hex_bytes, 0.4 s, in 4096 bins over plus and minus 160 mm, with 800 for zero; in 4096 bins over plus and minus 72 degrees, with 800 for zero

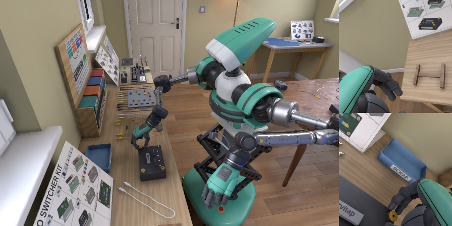R -143 736 821, 0 100 0, -98 0 -18, 20, tips 15 30 124, 23 65 126, 6 65 125, -10 41 63, -22 39 57. L 148 604 422, -1 100 -1, 71 1 70, 25, tips 15 -27 124, 24 -67 125, 6 -67 125, -10 -40 66, -22 -39 59. Base. Camera 805, 0 54 84, 100 -1 0

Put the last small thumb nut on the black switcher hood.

5B27FB6AC80380584CCA48008008008008008008008008008008008007FE7F880F800800800800800800BC3800800800800800800800800800800800800800800800800800800
